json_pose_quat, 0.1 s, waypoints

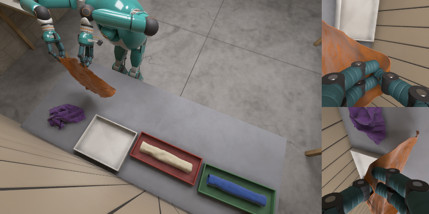R 568 -41 322, 52 42 -74, -84 8 -54, 0, tips 0 -5 146, 12 4 148, -12 5 147. L 585 194 418, 72 12 -68, 67 10 74, 0, tips 0 5 146, 12 -3 147, -12 -3 148. Base. Camera 940 769 1116, -39 -15 -91, -42 91 2
{"right": {"position": [0.568, -0.041, 0.322], "rotation": [0.356, -0.678, 0.641, -0.048], "gripper": 0.000, "thumb": [0.000, -0.005, 0.146], "index": [0.012, 0.004, 0.148], "middle": [-0.012, 0.005, 0.147]}, "left": {"position": [0.585, 0.194, 0.418], "rotation": [0.257, 0.597, 0.695, 0.309], "gripper": 0.000, "thumb": [0.000, 0.005, 0.146], "index": [0.012, -0.003, 0.147], "middle": [-0.012, -0.003, 0.148]}, "base": [0.000, 0.000, 0.000]}

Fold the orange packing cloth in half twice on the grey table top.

{"right": {"position": [0.572, -0.073, 0.362], "rotation": [0.332, -0.674, 0.643, -0.147], "thumb": [0.000, 0.010, 0.139], "index": [0.012, -0.009, 0.141], "middle": [-0.012, -0.007, 0.142]}, "left": {"position": [0.585, 0.183, 0.403], "rotation": [0.280, 0.636, 0.666, 0.270], "thumb": [0.000, -0.009, 0.139], "index": [0.012, 0.009, 0.141], "middle": [-0.012, 0.010, 0.141]}}
